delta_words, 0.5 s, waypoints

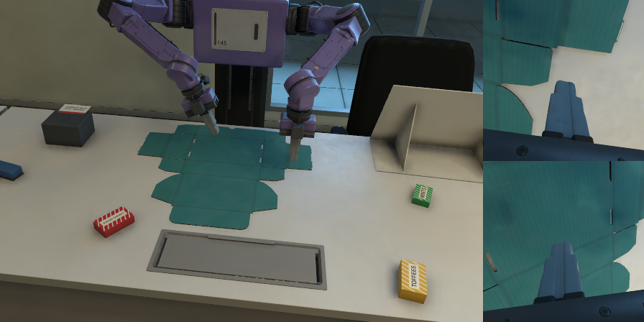R -57 657 1173, 45 89 -7, 89 -45 -9, 0. L 177 669 1063, 0 100 0, 99 0 -10, 0. Base. Camera 1483, 2 55 84, 100 -4 0

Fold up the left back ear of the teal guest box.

R right 1 down 66 near 3 open 1 L left 3 down 52 near 2
